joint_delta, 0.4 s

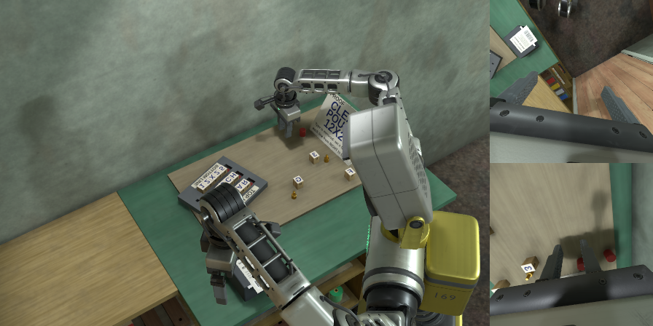R joints 104 80 -112 79 -86 82 -43, 404 -542 79, 1 0 -100, 66 -75 0, 31. L joints -21 144 55 82 139 -110 37, 371 233 448, 0 0 -100, 0 100 0, 110. Torso joints 381. Base. Camera 160 836 1453, 18 -65 -74, -97 -23 -4

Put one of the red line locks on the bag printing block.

R483578504479484490480500 L500500500500499500500500 B500500500
